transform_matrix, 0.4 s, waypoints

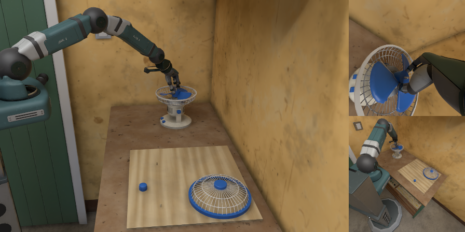R 795 135 184, 16 -25 -96, 85 53 0, 21, tips 15 22 124, 15 72 125, 6 45 63. Base. Camera -33 -1189 777, 47 77 -43, 85 -52 1
matrix: -0.504 0.849 0.158 0.795 0.811 0.529 -0.250 0.135 -0.296 0.003 -0.955 0.184; gripper: 0.021; thumb: 0.015 0.022 0.124; index: 0.015 0.072 0.125; middle: 0.006 0.045 0.063
base: 0.000 0.000 0.000

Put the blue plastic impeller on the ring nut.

matrix: -0.507 0.847 0.158 0.795 0.811 0.531 -0.246 0.135 -0.292 0.003 -0.956 0.182; gripper: 0.029; thumb: 0.016 0.016 0.124; index: 0.016 0.078 0.125
